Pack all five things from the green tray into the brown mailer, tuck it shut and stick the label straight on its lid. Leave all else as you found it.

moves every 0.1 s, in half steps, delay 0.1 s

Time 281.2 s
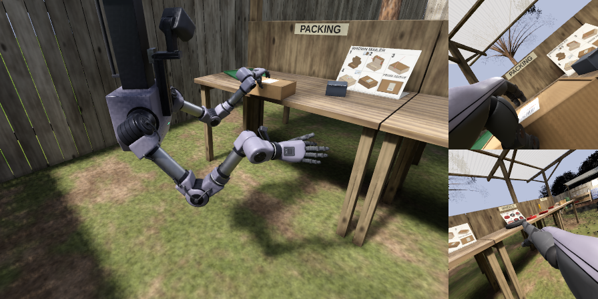C529 R574616460548547574588475460005t556604574i526602626m505647608r480642600l456621587e473658447 L567597653544574550451567444069t515496624i524412626m505412626r489460566l473462559e481638607

L527500529
L519500522
L509500511
Lt500498501
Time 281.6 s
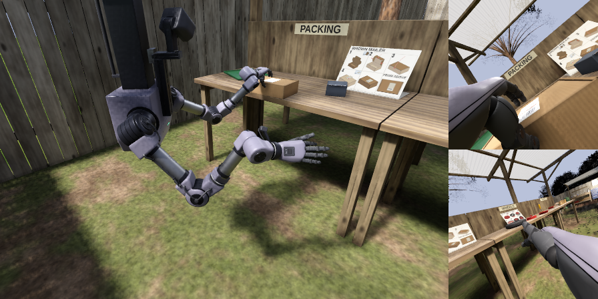C529 R574616460548547574588475460005t556604574i526602626m505647608r480642600l456621587e473658447 L571597658544574550451567444069t515496624i524412626m505412626r489460566l473462559e482635607

hold
hold
L490500487
L474500468
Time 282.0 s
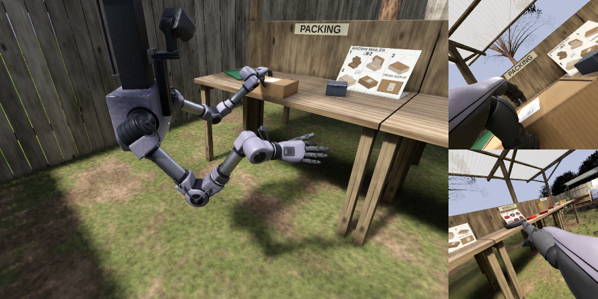C529 R574616460548547575588475460005t556604574i526602626m505647608r480642600l456621587e473658447 L570596657544574551451567444068t515495625i524412626m505412626r489460566l473462559e482636607

L461496439498502501500
L455486411497504503500t500500499
L463472396494506507500t500501499
L477460392493510508500
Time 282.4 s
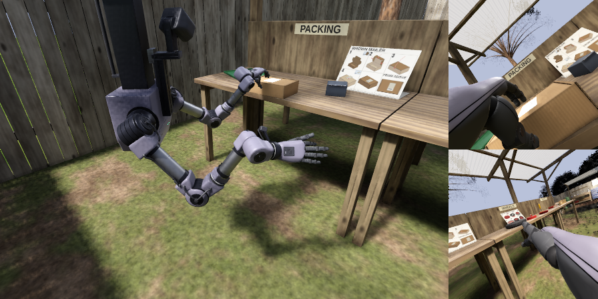C529 R574616460548547574588475460005t556604574i526602626m505647608r480642600l456621587e473658447 L561594640544576548448565445067t515494624i524412626m505412626r489460566l473462559e483641599

L480450390491514509500
L479448393491516509500
L476456410493516508500
L475466428494514507500
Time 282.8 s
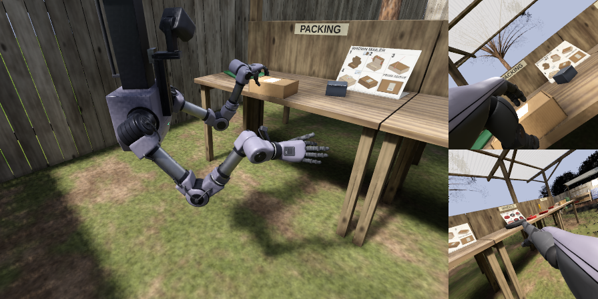C529 R574616460548547574588475460005t556604574i526602626m505647608r480642600l456621587e473658447 L556583617545581539439559447068t515495624i524412626m505412626r489460566l473462559e495635580

L483482457497508503500
hold
L499498498
hold
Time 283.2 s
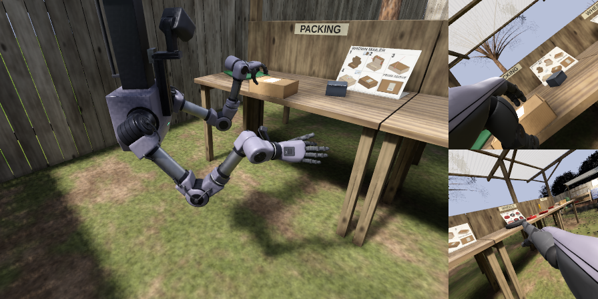C529 R574616460548547574588475460005t556604574i526602626m505647608r480642600l456621587e473658447 L554581612545582536436558449068t515495624i524412626m505412626r489460566l473462559e497633575

hold
hold
hold
hold
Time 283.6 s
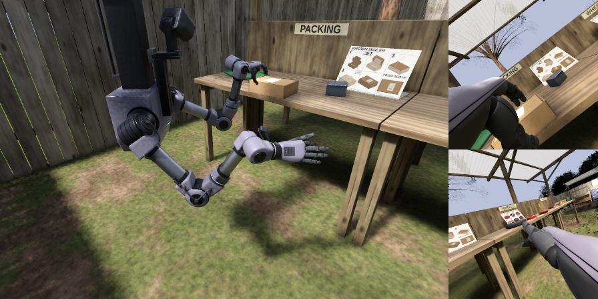C529 R574616460548547574588475460005t556604574i526602626m505647608r480642600l456621587e473658447 L554581612545582536436558449068t515495624i524412626m505412626r489460566l473462559e497633575

hold
hold
hold
hold
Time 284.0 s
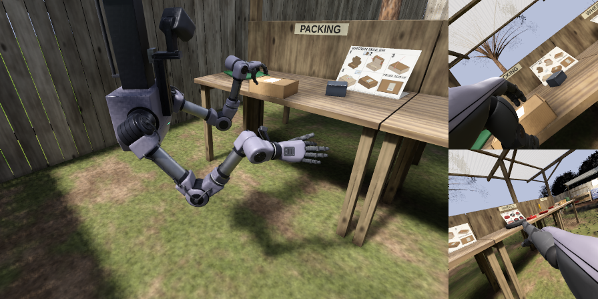C529 R574616460548547574588475460005t556604574i526602626m505647608r480642600l456621587e473658447 L554581612545582536436558449068t515495624i524412626m505412626r489460566l473462559e497633575

done
